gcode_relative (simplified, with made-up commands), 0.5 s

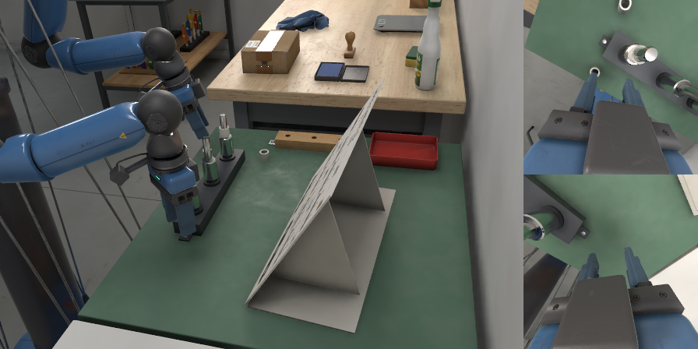R 379 -120 93, 0 0 -100, 75 -66 0, 46. L 302 225 104, 28 10 -95, 33 -94 0, 46. Base. Camera 744 -810 669, -23 81 -54, 97 24 -7

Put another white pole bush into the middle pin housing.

T2 G91 G1 X-5.9 Y31.2 Z-38.6 A0.2 B0.3 C-7.3 S45.7
